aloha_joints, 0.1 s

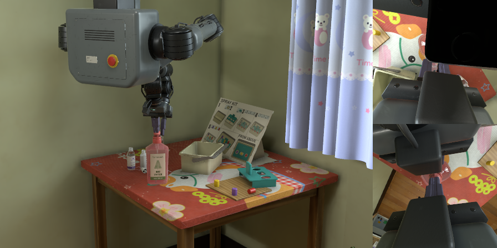R joints 98 -4 -123 125 -61 -26 -165, 286 12 251, 25 9 -96, 34 -94 0, 0. L joints 85 16 -114 99 -61 15 10, 330 26 222, -39 -13 -91, -31 95 -1, 17. Torso joints 570. Base. Camera -1533 -1182 815, 84 48 -24, 50 -87 0
[1.485, 0.286, -1.994, 1.728, -1.060, 0.266, 0.178, 0.18, 1.717, -0.077, -2.140, 2.181, -1.069, -0.453, -2.885, 0.00, 0.570, 0.000, 0.000, 0.000]

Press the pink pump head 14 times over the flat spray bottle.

[1.487, 0.288, -1.993, 1.732, -1.061, 0.266, 0.180, 0.00, 1.702, -0.081, -2.155, 2.167, -1.059, -0.465, -2.895, 0.05, 0.569, 0.000, 0.000, 0.000]
